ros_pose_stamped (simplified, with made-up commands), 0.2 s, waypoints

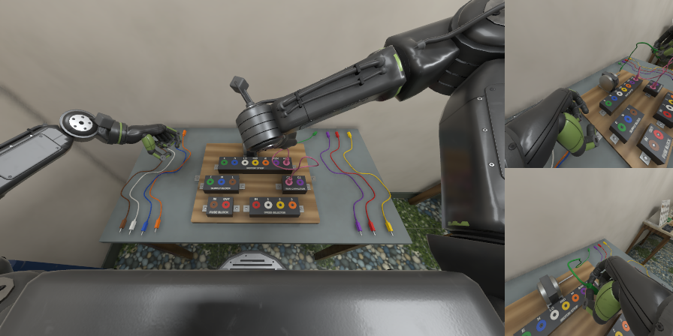R 442 -45 212, 36 24 -90, 52 -85 -1, 0, tips 15 37 104, 19 57 108, 7 46 62, -10 43 55, -23 42 50. L 441 251 151, -25 -54 -81, -91 42 0, 12, tips 17 -28 106, 18 -66 108, 6 -44 74, -10 -40 66, -21 -39 59. Base. Head 0 56. Camera 93 3 582, 56 0 -83, 0 -100 0
right_pose: {position: {x: 0.4423, y: -0.0448, z: 0.2119}, orientation: {x: -0.939, y: -0.263, z: -0.213, w: 0.067}}
right_gripper: {position: 0.0000}
right_thumb: {thumb_x: 0.0154, thumb_y: 0.0365, thumb_z: 0.1045}
right_index: {index_x: 0.0190, index_y: 0.0568, index_z: 0.1075}
right_middle: {middle_x: 0.0065, middle_y: 0.0456, middle_z: 0.0618}
right_ring: {ring_x: -0.0101, ring_y: 0.0434, ring_z: 0.0554}
right_little: {little_x: -0.0226, little_y: 0.0417, little_z: 0.0504}
left_pose: {position: {x: 0.4410, y: 0.2506, z: 0.1512}, orientation: {x: 0.510, y: -0.802, z: 0.168, w: 0.263}}
left_gripper: {position: 0.0119}
left_thumb: {thumb_x: 0.0174, thumb_y: -0.0280, thumb_z: 0.1062}
left_index: {index_x: 0.0176, index_y: -0.0663, index_z: 0.1076}
left_middle: {middle_x: 0.0060, middle_y: -0.0436, middle_z: 0.0742}
left_ring: {ring_x: -0.0099, ring_y: -0.0401, ring_z: 0.0660}
left_little: {little_x: -0.0214, little_y: -0.0394, little_z: 0.0594}
base: {forward: 0.0000, left: 0.0000, turn_left: 0.000}
head: {pan: 0.002, tilt: 0.979}

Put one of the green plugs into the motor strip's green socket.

right_pose: {position: {x: 0.4636, y: 0.0115, z: 0.1914}, orientation: {x: -0.909, y: -0.289, z: -0.286, w: 0.094}}
right_thumb: {thumb_x: 0.0207, thumb_y: 0.0592, thumb_z: 0.0894}
right_index: {index_x: 0.0237, index_y: 0.0342, index_z: 0.0895}
right_middle: {middle_x: 0.0065, middle_y: 0.0458, middle_z: 0.0619}
right_ring: {ring_x: -0.0103, ring_y: 0.0436, ring_z: 0.0549}
right_little: {little_x: -0.0223, little_y: 0.0416, little_z: 0.0506}
left_pose: {position: {x: 0.4412, y: 0.2501, z: 0.1512}, orientation: {x: 0.510, y: -0.802, z: 0.168, w: 0.263}}
left_gripper: {position: 0.0126}
left_thumb: {thumb_x: 0.0173, thumb_y: -0.0279, thumb_z: 0.1068}
left_index: {index_x: 0.0180, index_y: -0.0657, index_z: 0.1078}
left_middle: {middle_x: 0.0057, middle_y: -0.0437, middle_z: 0.0743}
left_ring: {ring_x: -0.0099, ring_y: -0.0401, ring_z: 0.0657}
left_little: {little_x: -0.0207, little_y: -0.0395, little_z: 0.0585}
base: {forward: -0.0001, left: -0.0001, turn_left: 0.000}
head: {pan: 0.002, tilt: 0.976}
